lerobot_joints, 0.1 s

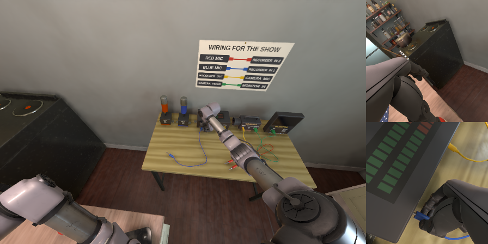R joints 27 37 64 35 -95 134, 517 -573 47, 54 33 -77, -67 -39 -64, 9, tips 14 35 125, 21 59 126, 5 60 125, -12 43 56, -28 40 51. L joints 40 -19 104 -30 -103 11, 586 205 310, 9 -4 -100, -93 -36 -7, 96, tips 15 12 123, 26 -105 124, 5 -106 125, -16 -106 122, -40 -102 103. Torso joints 649. Base. Head -46 49. Camera 214 -56 779, 46 -47 -75, -72 -70 0
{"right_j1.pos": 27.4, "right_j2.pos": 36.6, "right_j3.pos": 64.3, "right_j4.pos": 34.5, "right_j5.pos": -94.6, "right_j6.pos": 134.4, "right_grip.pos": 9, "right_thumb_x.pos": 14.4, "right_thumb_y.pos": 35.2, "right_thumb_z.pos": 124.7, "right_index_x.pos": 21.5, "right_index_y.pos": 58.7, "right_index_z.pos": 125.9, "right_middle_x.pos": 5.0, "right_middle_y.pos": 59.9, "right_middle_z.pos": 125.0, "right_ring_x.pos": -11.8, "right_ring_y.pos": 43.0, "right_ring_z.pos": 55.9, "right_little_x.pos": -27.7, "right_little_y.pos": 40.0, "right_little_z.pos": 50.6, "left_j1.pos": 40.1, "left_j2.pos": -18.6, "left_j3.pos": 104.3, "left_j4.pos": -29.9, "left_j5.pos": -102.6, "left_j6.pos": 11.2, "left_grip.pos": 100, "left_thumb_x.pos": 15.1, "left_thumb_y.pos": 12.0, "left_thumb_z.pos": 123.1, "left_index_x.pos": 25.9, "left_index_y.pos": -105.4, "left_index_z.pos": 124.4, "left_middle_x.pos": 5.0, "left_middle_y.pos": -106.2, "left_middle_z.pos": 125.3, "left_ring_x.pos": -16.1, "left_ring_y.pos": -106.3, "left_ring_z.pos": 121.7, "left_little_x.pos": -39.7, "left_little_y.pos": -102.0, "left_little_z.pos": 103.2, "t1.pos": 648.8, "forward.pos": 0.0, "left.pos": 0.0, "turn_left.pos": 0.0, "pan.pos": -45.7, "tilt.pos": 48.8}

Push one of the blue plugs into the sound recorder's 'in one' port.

{"right_j1.pos": 28.3, "right_j2.pos": 36.4, "right_j3.pos": 63.1, "right_j4.pos": 33.9, "right_j5.pos": -94.3, "right_j6.pos": 133.9, "right_grip.pos": 0, "right_thumb_x.pos": 19.4, "right_thumb_y.pos": 61.2, "right_thumb_z.pos": 113.7, "right_index_x.pos": 20.4, "right_index_y.pos": 43.2, "right_index_z.pos": 119.4, "right_middle_x.pos": 5.0, "right_middle_y.pos": 49.4, "right_middle_z.pos": 119.5, "right_ring_x.pos": -11.6, "right_ring_y.pos": 42.6, "right_ring_z.pos": 55.9, "right_little_x.pos": -27.5, "right_little_y.pos": 39.9, "right_little_z.pos": 50.7, "left_j1.pos": 40.1, "left_j2.pos": -18.6, "left_j3.pos": 104.2, "left_j4.pos": -29.9, "left_j5.pos": -102.5, "left_j6.pos": 11.3, "left_grip.pos": 100, "left_thumb_x.pos": 15.0, "left_thumb_y.pos": 11.9, "left_thumb_z.pos": 123.1, "left_index_x.pos": 25.9, "left_index_y.pos": -105.4, "left_index_z.pos": 124.4, "left_middle_x.pos": 5.0, "left_middle_y.pos": -106.2, "left_middle_z.pos": 125.3, "left_ring_x.pos": -16.1, "left_ring_y.pos": -106.3, "left_ring_z.pos": 121.7, "left_little_x.pos": -39.7, "left_little_y.pos": -102.0, "left_little_z.pos": 103.2, "t1.pos": 648.8, "forward.pos": 0.0, "left.pos": 0.0, "turn_left.pos": 0.0, "pan.pos": -45.7, "tilt.pos": 48.8}
